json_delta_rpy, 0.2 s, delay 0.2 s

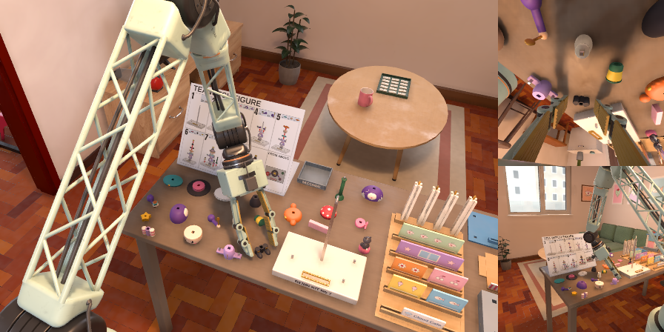R 551 -203 32, -38 -47 -80, 78 -63 0, 69. Camera -125 -415 956, 70 27 -66, 38 -92 3

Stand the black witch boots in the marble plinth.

{"arm": {"grip": 0.21}}
